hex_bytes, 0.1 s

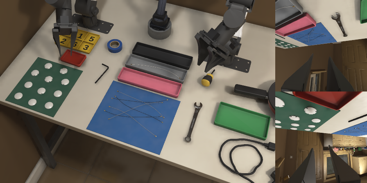R -276 911 849, 6 54 -84, 97 16 17, 36. L 213 855 732, -62 66 -42, 50 -8 -86, 36. Camera 1012, -1 81 59, 100 1 0

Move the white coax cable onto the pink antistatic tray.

7D48B580775483F775A8B80779782489183E8B2A9C
